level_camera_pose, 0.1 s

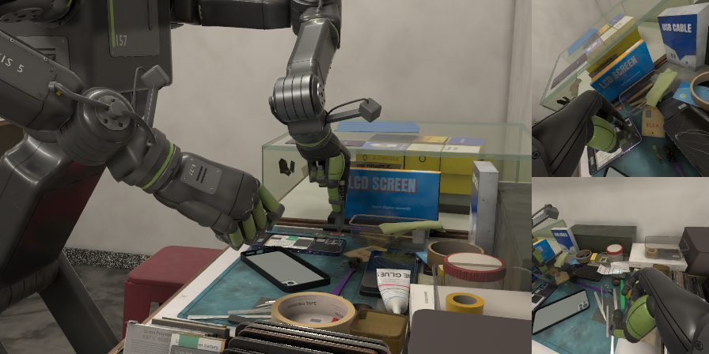R -31 213 699, 20 76 61, 95 0 -30, 16, tips 17 25 107, 17 69 108, 6 44 74, -10 40 66, -21 39 59. L 121 256 972, 9 100 1, -39 5 -92, 2, tips 17 -34 124, 16 -56 126, 6 -45 62, -10 -44 55, -20 -38 54. Base. Camera 349, 0 21 98, 100 1 0
R492553425520576561595500470016t500500500i500500500m500500500r500500500l500500500 L530564493509600501461505408002t500500500i500500500m500500500r500500500l500500500 B500500500

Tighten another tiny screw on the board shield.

Rt500499500i500501500m500500499 L530564494508600504494505400000t501482494i504519492l501500500
